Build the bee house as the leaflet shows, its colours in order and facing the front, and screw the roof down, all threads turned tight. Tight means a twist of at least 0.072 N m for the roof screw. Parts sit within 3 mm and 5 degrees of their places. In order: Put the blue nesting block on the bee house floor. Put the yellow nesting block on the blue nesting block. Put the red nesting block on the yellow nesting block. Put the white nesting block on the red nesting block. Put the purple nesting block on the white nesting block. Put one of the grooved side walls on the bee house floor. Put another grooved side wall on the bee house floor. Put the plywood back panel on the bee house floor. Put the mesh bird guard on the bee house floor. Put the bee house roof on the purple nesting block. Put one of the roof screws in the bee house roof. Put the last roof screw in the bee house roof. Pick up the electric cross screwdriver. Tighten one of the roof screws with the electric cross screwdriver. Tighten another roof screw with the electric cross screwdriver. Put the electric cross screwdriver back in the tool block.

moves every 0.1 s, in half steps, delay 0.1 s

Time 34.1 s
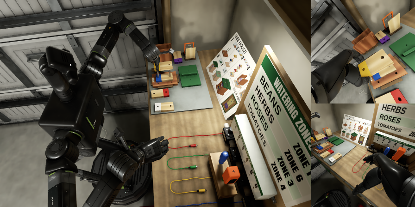C554 R481685334483587547594500534096t515488623i521606624m504606625r487607622l472604602e420674247 L485712474502600499508499400050t515486624i523421625m506421625r490457556l478459551e435654507

L499548502
L500554500e508508499
L498556499e514512495
L498554499e514512495
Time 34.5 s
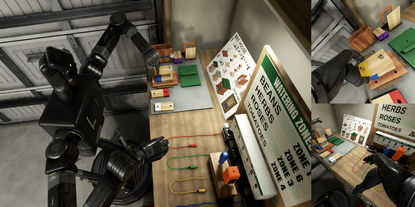C554 R481685334483587547594500534096t515488623i521606624m504606625r487607622l472604602e420674247 L485721474502600499508498400050t515486624i523421625m506421625r490457556l478459551e436657507

L498548499
L500538500
L500524500t501474495i499513498m500514497
L499512502t500491499i500504499m500505499e502510501
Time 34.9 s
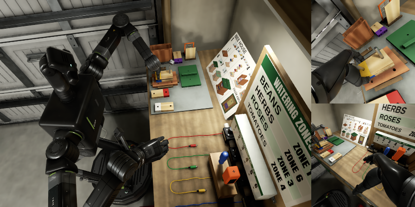C554 R481685334483587547594500534096t515488623i521606624m504606625r487607622l472604602e420674247 L485731474502600499508499400050t515486624i523421625m506421625r490457556l478459551e439659506

Lt500501500i500499500m500499500e500512503
Re500500500 Lt500501500i500499500m500499500
Lt500501500i500498500m500498500
Lt500501500i500498500m500498500
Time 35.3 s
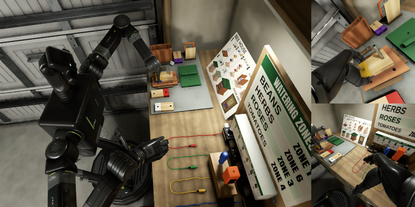C554 R481685334483587547594500534096t515488623i521606624m504606625r487607622l472604602e420674247 L485733474503600499508499400054t515489624i523420625m506420625r490457556l478459551e439661506

Lt500506500i500494500m500494500r500501501l500501501
Lt500508500i500492500m500491500r500501502l501502503
Lt500506500i500494500m500494500r500502506l501502505
Lt500502500i500498500r500501504
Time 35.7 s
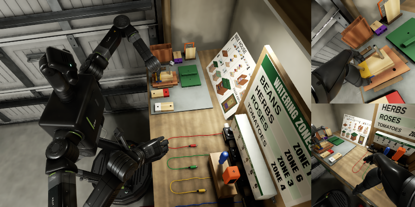C554 R481685334483587547594500534096t515488623i521606624m504606625r487607622l472604602e420674247 L485733474502600499508498400064t515493625i523414625m506414625r490457557l478460552e439661507

Lr500502506
Lr500501505l500499503
Lt500499500l500500504
Ll500500503
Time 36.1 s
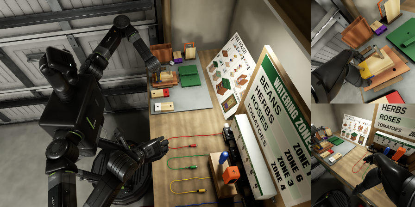C554 R481685334483587547594500534096t515488623i521606624m504606625r487607622l472604602e420674247 L485733474502600499508498400069t515495624i523412625m506411625r490460563l479461556e439661507

Lr500500501
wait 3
L501500498
hold
hold
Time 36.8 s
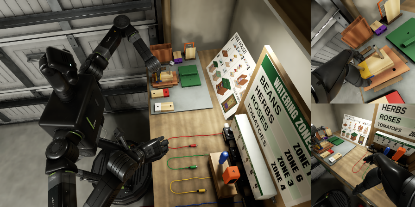C554 R481685334483587547594500534096t515488623i521606624m504606625r487607622l472604602e420674247 L485733474503600499508498400068t515495624i523412625m506411625r490460566l478461559e439661506

hold
L498476499
L498452499e489482501
L500420500e482470501
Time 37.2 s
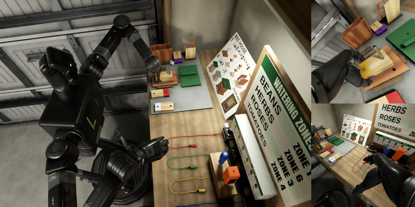C554 R481685334483587547594500534096t515488623i521606624m504606625r487607622l472604602e420674247 L485730474502600499508498400068t515495624i523412625m506411625r490460566l478461559e439661506

L500402500500502500500e479468501
L498400496500514500500
L498416493502530501500
L496450489502548501500
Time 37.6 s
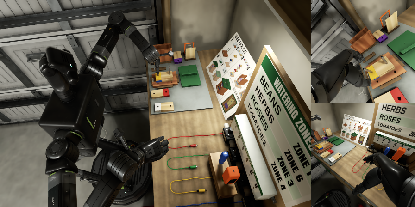C554 R481685334483587547594500534096t515488623i521606624m504606625r487607622l472604602e420674247 L485713473503600498502498400068t515495624i523412625m506411625r490460566l478461559e435656507

L497482488502560501500
L497500485500566500500
L497502485500568500500
L495502483500568500500
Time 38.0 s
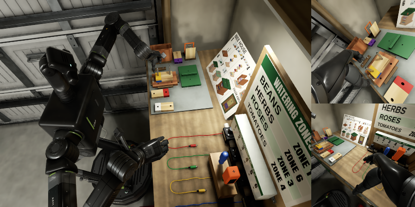C554 R481685334483587547594500534096t515488623i521606624m504606625r487607622l472604602e420674247 L485709471501600498463499407068t515495624i523412625m506411625r490460566l478461559e429658510

L495502483500568500500
L497502485500566500500
L498502483500568500500
L498502483501568498500
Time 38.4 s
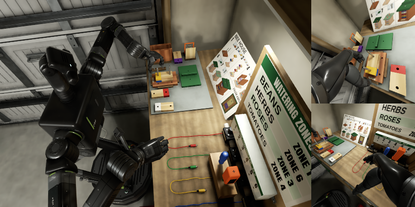C554 R481685334483587547594500534096t515488623i521606624m504606625r487607622l472604602e420674247 L484709468500600498425499434068t515495624i523412625m506411625r490460566l478461559e419667515

L495502483500568500500
L497500485500566500500
L497502485500566500500
L497502485501568498500
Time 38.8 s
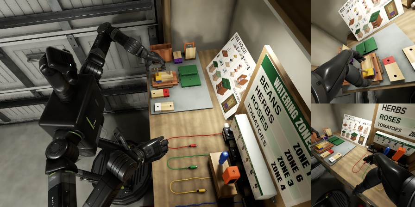C554 R481685334483587547594500534096t515488623i521606624m504606625r487607622l472604602e420674247 L483710464499600499404499474068t515495624i523412625m506411625r490460566l478461559e410677517

L495502483500568500500
L498502483500568500500
L498502483500568500500
L497502485500568497500
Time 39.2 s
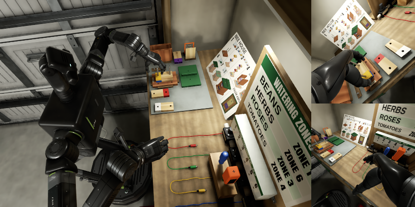C554 R481685334483587547594500534096t515488623i521606624m504606625r487607622l472604602e420674247 L482710461499600499402499520068t515495624i523412625m506411625r490460566l478461559e404683518

L497502485500568500500e497510500
L497502485500566500500
L498500483500568500500
L498502483500568500500
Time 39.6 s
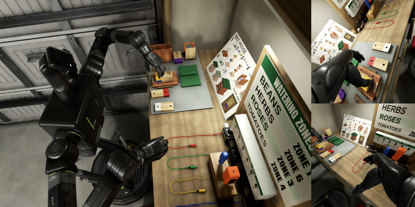C554 R481685334483587547594500534096t515488623i521606624m504606625r487607622l472604602e420674247 L481711458499600500421499561068t515495624i523412625m506411625r490460566l478461559e403685518

L498502483500568500500
L497504485501566498500
L496510482498566499500
L494530472498564499500
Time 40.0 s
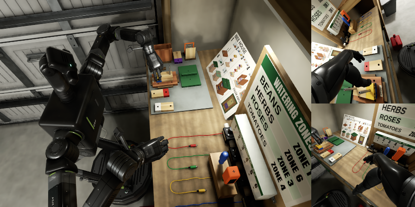C554 R481685334483587547594500534096t515488623i521606624m504606625r487607622l472604602e420674247 L481712455500600500456499590068t515495624i523412625m506411625r490460566l478461559e408679518

L491556463500558500500
L490580457500540500500
L490588457500520500500
L492574465
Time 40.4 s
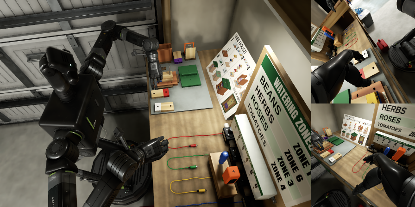C554 R481685334483587547594500534096t515488623i521606624m504606625r487607622l472604602e420674247 L479724448499600500488500599068t515495624i523412625m506411625r490460566l478461559e416674516

L493552477
L496526489
L498508496
hold
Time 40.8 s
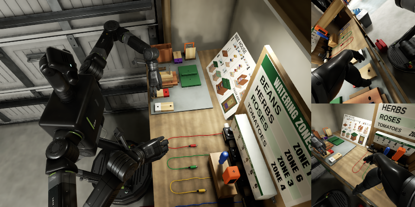C554 R481685334483587547594500534096t515488623i521606624m504606625r487607622l472604602e420674247 L478733444500600500490500599068t515495624i523412625m506411625r490460566l478461559e420674516

hold
L500518500
L500536500
L500544500
Re499500502 L500538500e506512499
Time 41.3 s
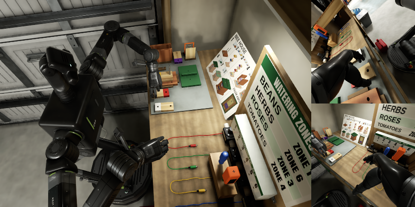C554 R481685334483587547594500534096t515488623i521606624m504606625r487607622l472604602e420674247 L478736444500600500490500599068t515495624i523412625m506411625r490460566l478461559e420674516

L498524499
hold
hold
Lt500498500i500503500m500503500
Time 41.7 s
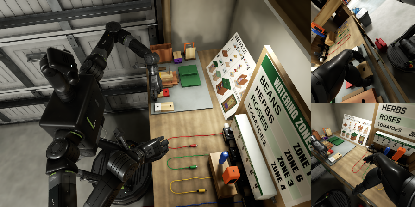C554 R481685334483587547594500534096t515488623i521606624m504606625r487607622l472604602e420674247 L478742444500600500490500599068t515495624i523412625m506411625r490460566l478461559e421676515

Lt500492500i500509500m500508500
Lt500489500i500512500m500512500
Lt500489500i500512500m500512500
Lt501500500m500512500
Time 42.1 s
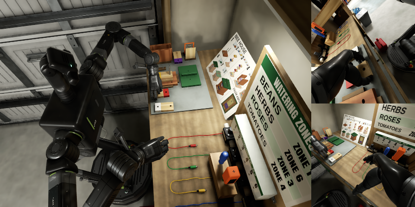C554 R481685334483587547594500534096t515488623i521606624m504606625r487607622l472604602e420674247 L478742444500600500490500599053t515488625i523420625m506420625r490460566l478461559e421676515

Lt501494499i500502499m500501499
Lt502479497i499506499m500505498r500500498l501500498
Lt502464493i499510498m500509496r500500497
Lt502465493i499515498m500514496l501500497
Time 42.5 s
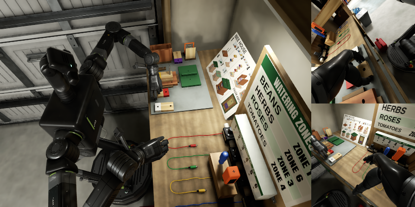C554 R481685334483587547594500534096t515488623i521606624m504606625r487607622l472604602e420674247 L478742444500600500490500599051t515488624i524421625m506421625r490460565l479461558e421676515

Lt502466492i499519497m499517495r500500497
Lm499518495r500500497l501500498
Ll500500498
Lr500500497l500500498
hold
L501486498r500499497l500499498
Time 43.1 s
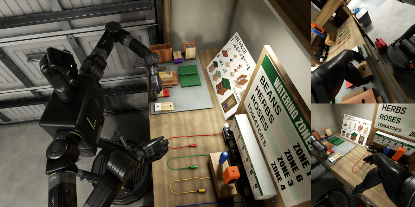C554 R481685334483587547594500534096t515488623i521606624m504606625r487607622l472604602e420674247 L478742444500600500489500599050t515487625i524422625m506422625r490460560l479461554e421676515

L501464498
L500436500
L500408500r500499498l500499499
L500390500
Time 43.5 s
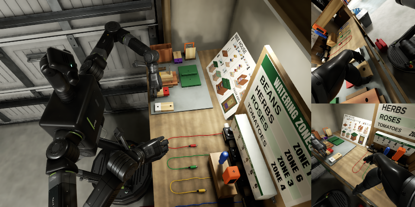C554 R481685334483587547594500534096t515488623i521606624m504606625r487607622l472604602e420674247 L478736444500600500490500599050t515487625i524422625m506422625r490459558l479460552e420675516

L501382498
L502382501500498500500r499499499l500499499
L503386502500492500500
L507408508500476500500
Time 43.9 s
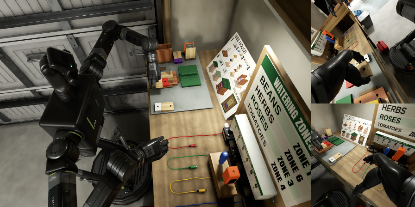C554 R481685334483587547594500534096t515488623i521606624m504606625r487607622l472604602e420674247 L478714444500600500489500599050t515487625i524422625m506422625r490458556l478459552e419673516

L513452513500456500500
L517486521500440500500
L518500522500432500500
L520500523500430500500
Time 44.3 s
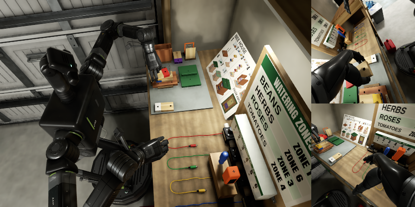C554 R481685334483587547594500534096t515488623i521606624m504606625r487607622l472604602e420674247 L480702446500600500464500593050t515487625i524422625m506422625r490458556l478458551e416673516

L518500522500430500500
L518500522500432500500
L518500522500432500500
L518500522500432500500
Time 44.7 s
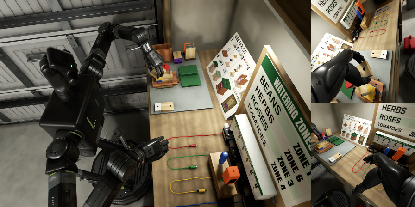C554 R481685334483587547594500534096t515488623i521606624m504606625r487607622l472604602e420674247 L484702451500600500425500567050t515487625i524422625m506422625r490458556l478458551e411676517

L518500522500432500500
L520500520500432500500
L521500522500430500500e522478494
L520500520500430500500e526472493
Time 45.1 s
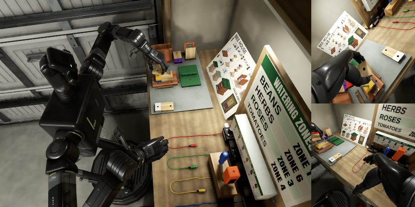C554 R481685334483587547594500534096t515488623i521606624m504606625r487607622l472604602e420674247 L487703456500600500403500526050t515487625i524422625m506422625r490458556l478458551e412676517

L518498522502432501500e535466492
L518500522502432501500e543466488
L520500523500432500500e546464483
L520500520501432498500
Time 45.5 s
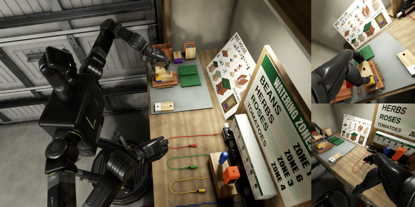C554 R481685334483587547594500534096t515488623i521606624m504606625r487607622l472604602e420674247 L491703460500600500402500479050t515487625i524422625m506422625r490458556l478458551e418670516

L518500522501430498500
L518500522502430501500t504466491i498518496r500499500
L520500523500432500500
L520500520500432500500
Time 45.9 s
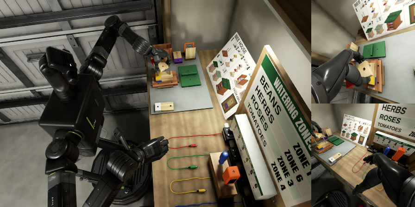C554 R481685334483587547594500534096t515488623i521606624m504606625r487607622l472604602e420674247 L495703465500600500422500437050t515487625i524422625m506422625r490458556l478458551e428663512

L518500522500432500500e549468470
L518500522502432501500e549466467
L518498522502432501500e544464466
L518500522500432500500e540464465
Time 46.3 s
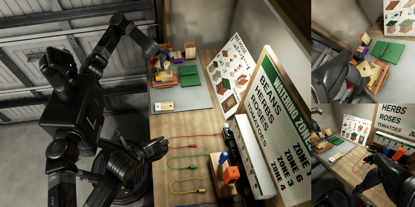C554 R481685334483587547594500534096t515488623i521606624m504606625r487607622l472604602e420674247 L499704469500600500459500409050t516487624i524422625m506422625r490457556l478458551e437657506

L518500522500434500500e534462466
Re503506500 L515508520500446500500e529478472
L512520517500466500500e521494483
L507526513502484501500t502466492m500516496
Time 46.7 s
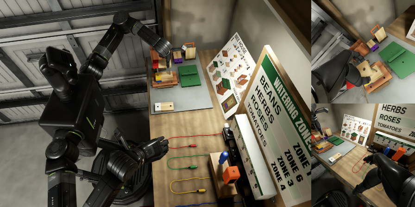C554 R481685334483587547594500534096t515488623i521606624m504606625r487607622l472604602e420674247 L502704473500600500501500400050t516487624i524422625m506422625r490457556l478458551e444651500

hold
L499504502
hold
hold
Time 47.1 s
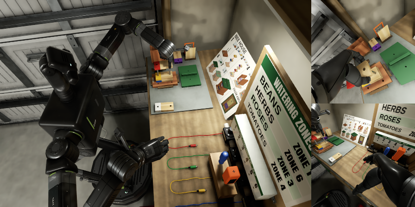C554 R481685334483587547594500534096t515488623i521606624m504606625r487607622l472604602e420674247 L503708475500600500508500400050t516487624i524422625m506422625r490457556l478458551e446652499

L500498500
L499502502
L500506503499500502500
L499508502
L499506502499500502500
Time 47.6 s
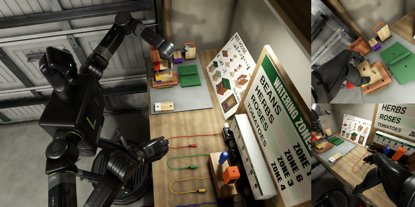C554 R481685334483587547594500534096t515488623i521606624m504606625r487607622l472604602e420674247 L503709475499600500508500400050t515487624i524422625m506422625r490457556l478458551e446652499

L499506502
L500508500
L500508500
L498506499t501466491
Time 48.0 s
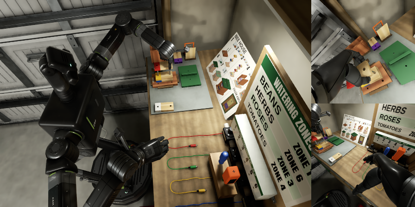C554 R481685334483587547594500534096t515488623i521606624m504606625r487607622l472604602e420674247 L504710475499600500508500400050t515487624i524422625m506422625r490457556l478458551e446653499

L497504500
hold
hold
hold
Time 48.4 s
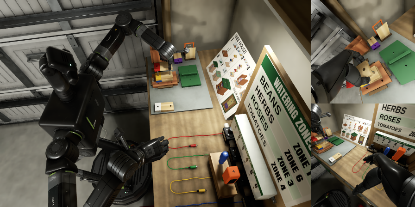C554 R481685334483587547594500534096t515488623i521606624m504606625r487607622l472604602e420674247 L504712475499600500508500400050t514487624i524422625m507422625r490457556l478458551e446653500

L500514500
L500532500
L497548500
L497550500
L497550500
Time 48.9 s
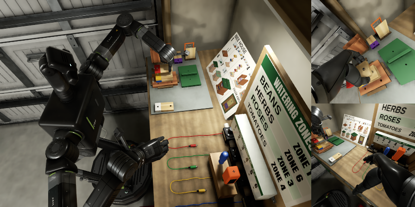C554 R481685334483587547594500534096t515488623i521606624m504606625r487607622l472604602e420674247 L504717475498600500508500400050t514487624i524422625m507422625r490457556l478458551e447656500

L500546500e506510499
L500536500
L498522499t502474495i499514498m500513497
L497510500t501491499i500505499m500504499
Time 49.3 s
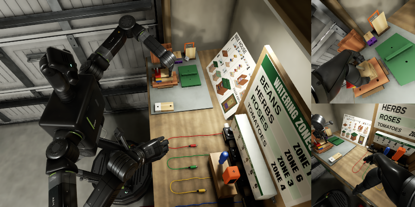C554 R481685334483587547594500534096t515488623i521606624m504606625r487607622l472604602e420675247 L504727476499600500508500400050t514487624i524422625m507422625r490457556l478458551e449658499

Lt500501500i500499500m500499500
Lt500501500i500499500
Lt500501500i500498500m500498500
Lt500501500i500498500m500498500
Lt500505500i500494500m500494500r500501501l500501501
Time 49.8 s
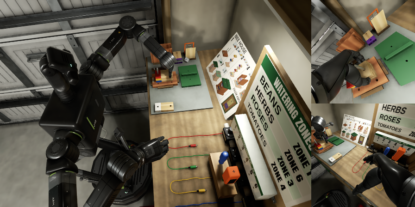C554 R481685334483587547594500534096t515488623i521606624m504606625r487607622l472604602e420674247 L503728476499600500508500400055t514490624i524420625m507420626r490457556l478458551e449659499

Lt500508500i500491500m500491500r500500503l500500503
Lt500506500i500493500m500493500r500501504l500501504
Lt501502500r500503504l501503504
Lr500502506l501502505
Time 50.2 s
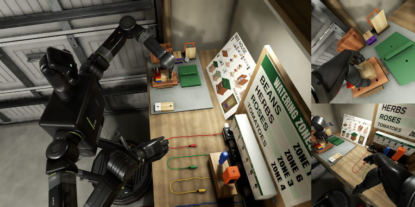C554 R481685334483587547594500534096t515488623i521606624m504606625r487607622l472604602e420674247 L503728476499600500508500400069t514496624i524412625m507412626r490458559l478459553e449659499

Ll500500503
Lt500499500r500500504l500499503
Ll501500502
Lr500500502l501500501
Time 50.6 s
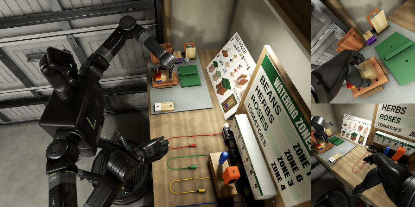C554 R481685334483587547594500534096t515488623i521606624m504606625r487607622l472604602e420674247 L503728476499600500508500400069t515495624i524411625m507411626r490460565l478460558e449659499

Lr500500501l501501501
L500488500
L500470500
L498442499
L498418499
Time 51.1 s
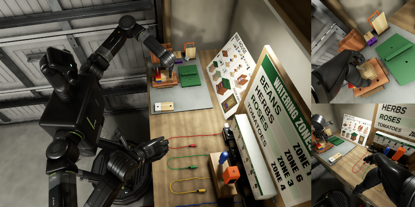C554 R481685334483587547594500534096t515488623i521606624m504606625r487607622l472604602e420674247 L504725476499600500508500400069t515495624i524411625m507411626r490460566l479461560e449658499

L499414482500502500500e495462491
L498430450
L497460419500504500500
L498488399500504500500e546466445
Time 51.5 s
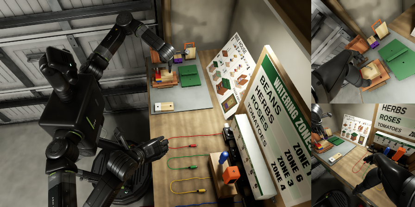C554 R481685334483587547594500534096t515488623i521606624m504606625r487607622l472604602e420674247 L503710470499600500507500400069t515495624i524411625m507411626r490460566l479461560e448652498

L498504392500504500500e550462433
L497510391501504498500e552468427
L497518394e551478425
L496528398498504499500e548480419
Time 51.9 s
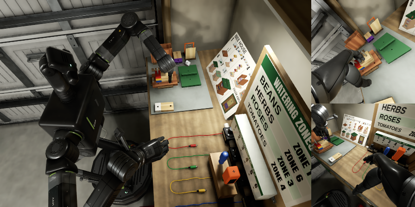C554 R481685334483587547594500534096t515488623i521606624m504606625r487607622l472604602e420674247 L503711449500600501504501400069t515495624i524411625m507411626r490460566l479461560e458646485

L497542404e548488416
L496556411e547504420
L498568422e547526430
L497572432e542536439
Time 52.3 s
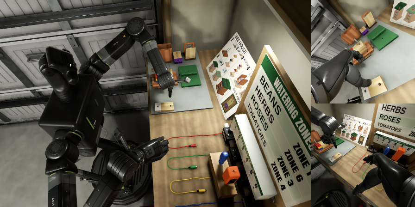C554 R481685334483587547594500534096t515488623i521606624m504606625r487607622l472604602e420674247 L503720430500600500503500400069t515495624i524411625m507411626r490460566l479461560e467643469

L496564446
L498548460
L497528478
hold
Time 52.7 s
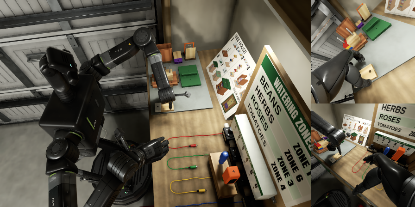C554 R481685334483586547594500534096t515488623i521606624m504606625r487607622l472604602e420674247 L503732419500600500503500400069t515495624i524411625m507411626r490460566l479461560e475650458

L497502500
hold
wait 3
L499498504
L498498506
